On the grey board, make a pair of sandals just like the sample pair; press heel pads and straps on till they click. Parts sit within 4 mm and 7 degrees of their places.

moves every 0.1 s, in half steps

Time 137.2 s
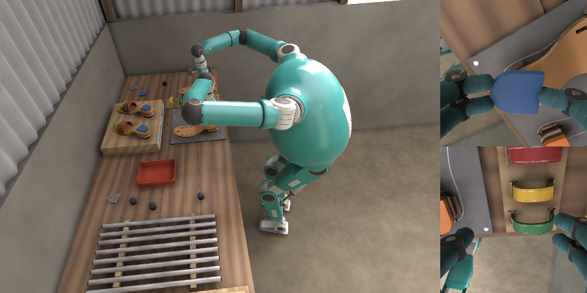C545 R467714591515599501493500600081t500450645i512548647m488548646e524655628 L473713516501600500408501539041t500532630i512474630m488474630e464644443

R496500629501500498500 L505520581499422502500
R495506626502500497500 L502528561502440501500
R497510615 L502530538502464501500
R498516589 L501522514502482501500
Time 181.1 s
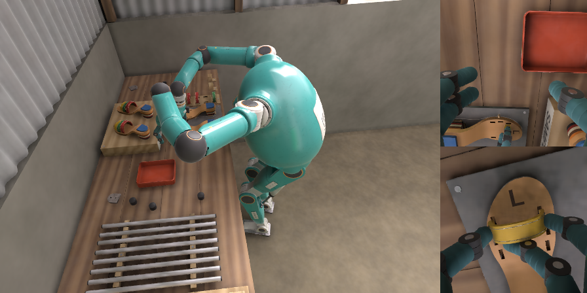C545 R435727517494600500510500600029t500470645i512538647m488496644e467661586 L435689456500600500400500495073t500546645i512456646m488456647e466634388

R498512499
R500512500
hold
hold
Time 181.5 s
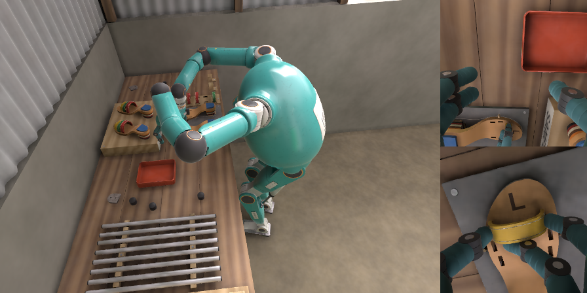C545 R434729516493600501510500600029t500470645i512538647m488496644e467663586 L435689456500600500400500495073t500546645i512456646m488456647e466634388

R500500500
hold
R500502500
R500508500
R500514500
R500518500
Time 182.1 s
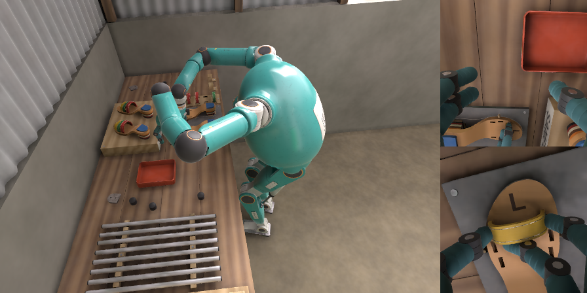C545 R434729516493600501510500600029t500470645i512538646m488495644e467663586 L435689456500600500400500495073t500546645i512456646m488456647e466634388

R500524500t500510497m500497498
R501524503i500485498
R501518503t500512497i500484499m500497498
R501510503
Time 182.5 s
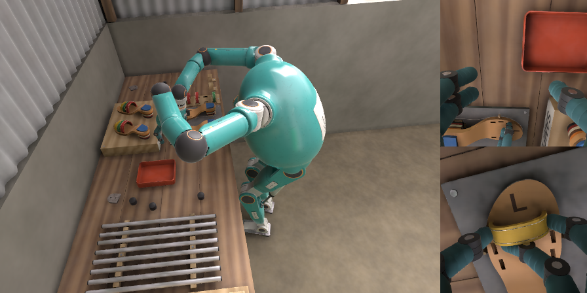C545 R434730516492600501510500600028t500471644i512539646m488494643e467663586 L435689456500600500400500495073t500546645i512456646m488456647e466634388

R501500503
R501494503
R501492503
hold
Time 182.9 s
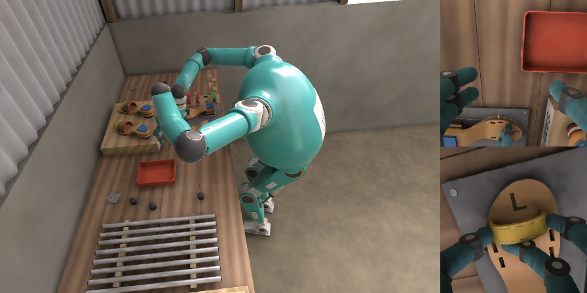C545 R434729516493600501510500599028t500471645i512539647m488494643e467663586 L435689456500600500400500495073t500546645i512456646m488456647e466634388

R500496500
hold
hold
R498502499t500515496i500481497m500494497
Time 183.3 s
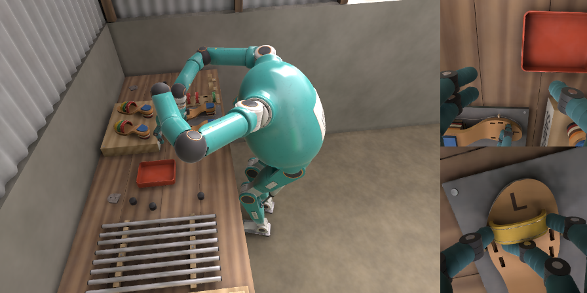C545 R434729516493600501510500599028t500472645i512539647m488494643e467663586 L435689456500600500400500495073t500546645i512456646m488456647e466634388

R499504497
R499504497i500480497
hold
Rt500510497i500483497m500497498
Rt500506499i500487499m500501500
Rt500490500i500510500m500506504
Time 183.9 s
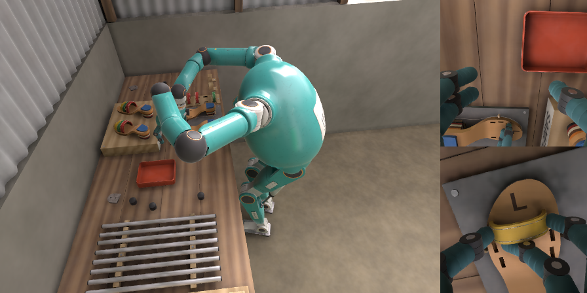C545 R434729516493600501510500599028t500472645i512539647m488494644e467663585 L435689456500600500400500495073t500546645i512456646m488456647e466634388

Rt500472500i500521499m500509506
Rt500470499i500524498m500510506
Rt500474498i500516498
Rt500492500i500501500m500501499
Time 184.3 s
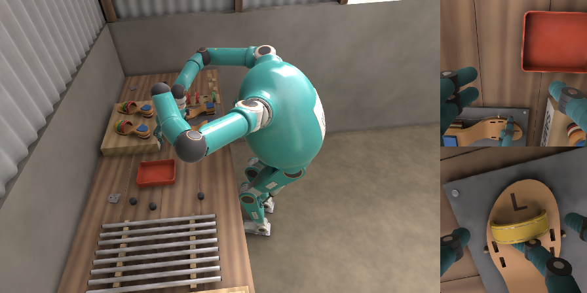C545 R434729516493600501510500600072t500443645i512561646m488504650e467663585 L435689456500600500400500495073t500546645i512456646m488456647e466634388

Rt500501501i500494501m500502498
Rt500505501i500493501m500503498
Rm500502498
Rm500500497
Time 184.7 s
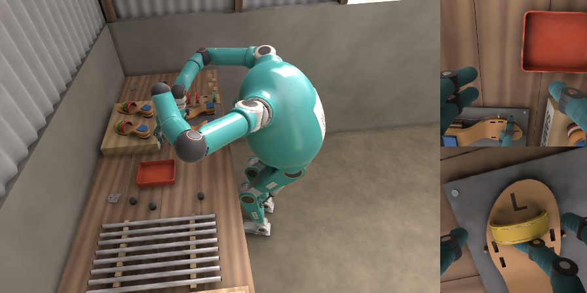C545 R434729516493600501510500600069t500444645i512555647m488506647e467663586 L435689456500600500400500495073t500546645i512456646m488456647e466634388

hold
Rm500499498
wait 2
R500470500
R500440504
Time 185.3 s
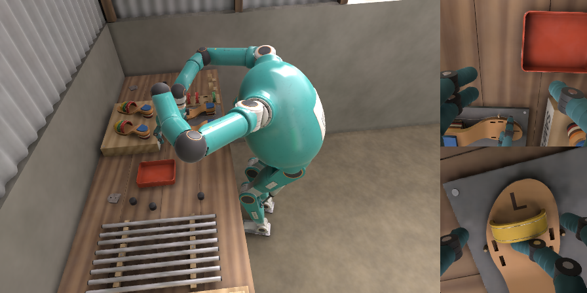C545 R434727516494600501510500600068t500445645i512555647m488504645e467662586 L435689456500600500400500495073t500546645i512456646m488456647e466634388

R497426530
R494434563501498498500
R489458593
R487486612500496496500
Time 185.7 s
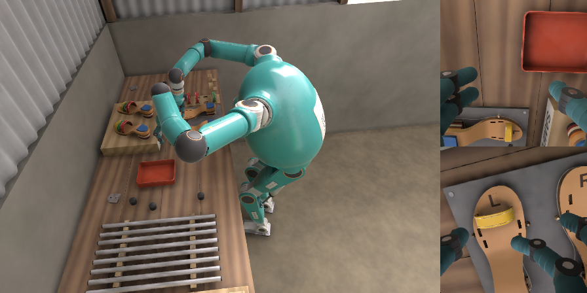C545 R433714528494600501509500600068t500445645i512554647m488504644e470654596 L435689456500600500400500495073t500546645i512456646m488456647e466634388

R486498621
R486500621500498496500
R486502618500498496500
R485500620499496497500e549492560
